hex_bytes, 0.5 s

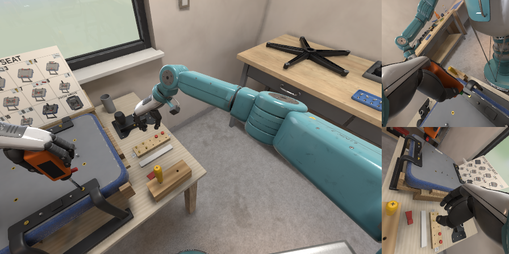R -149 451 406, 0 100 0, -100 0 0, 26, tips 15 26 124, 24 67 126, 6 67 125. L -335 365 205, 2 100 -3, -95 1 -31, 34, tips 25 -21 124, 23 -72 125, 5 -68 124. Base. Camera 745, 0 74 67, 100 0 0

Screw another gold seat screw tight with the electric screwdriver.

800800800800800800BCD8008008008008008008008008007FB7FC7E1800800800CCE800800800800800800800800800800800800
